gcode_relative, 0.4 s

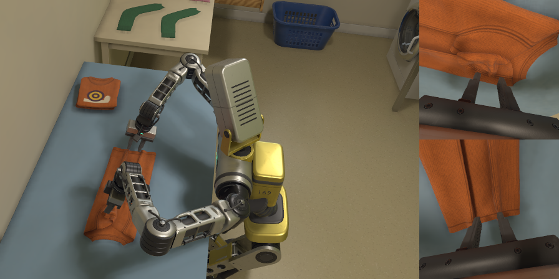R 436 -157 58, 28 2 -96, 96 7 28, 32. L 468 150 71, 38 0 -93, 0 100 0, 34. Base. Camera 183 1096 1368, -2 -72 -70, -99 -6 10

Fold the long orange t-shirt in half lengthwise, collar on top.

T1 G91 G1 X-9.8 Y4.7 Z24.1 A-1.1 B7.3 C12.1 S34.5
T2 G91 G1 X19.3 Y-4.9 Z5.5 A0.2 B9.9 C0.0 S32.3
